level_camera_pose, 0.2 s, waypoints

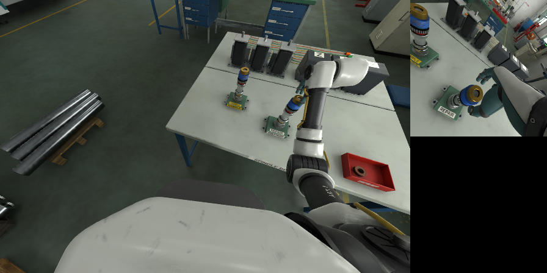R 428 446 466, 0 100 0, 33 0 94, 66, tips 15 6 124, 24 87 125, 6 87 125, -10 40 64, -21 39 59. Base. Camera 693, 0 86 51, 100 0 0
R607611367500600500533500594066t500500500i500500500m500500500r500500500l500500500 B500500500

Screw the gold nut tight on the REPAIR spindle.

R612598362496600502542500591067m500499500r500500503l501500500
